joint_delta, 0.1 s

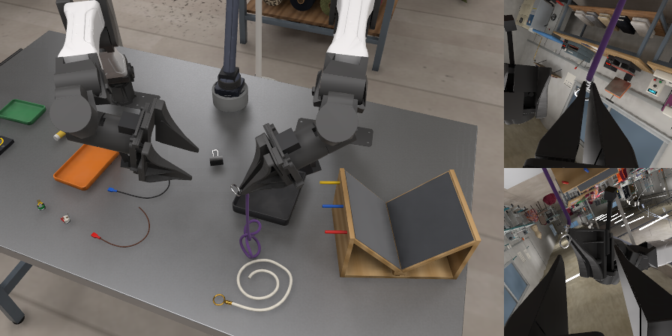R joints 26 39 53 35 22 -21, 467 72 1086, -15 96 -23, -97 -9 24, 53. L joints -1 8 95 28 36 -20, 484 181 1069, 46 -80 -38, 79 57 -24, 6. Camera 962 318 1645, -66 -18 -73, -25 97 -1

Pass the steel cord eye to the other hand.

R521529465491487509500 L499454585425423452494
